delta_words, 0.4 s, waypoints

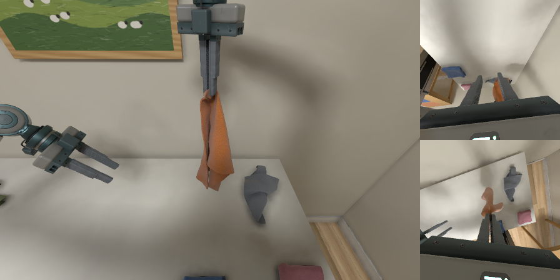R 1 157 407, 1 100 0, 90 0 -44, 5. L -319 410 352, 62 78 7, -8 -3 100, 45. Base. Head 0 38. Camera 1511, 0 62 79, 100 0 0

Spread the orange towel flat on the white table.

R right 3 away 14 cw 12 close 5 L right 54 down 23 away 15 tipaway 4 ccw 10 tipright 7 B500500500
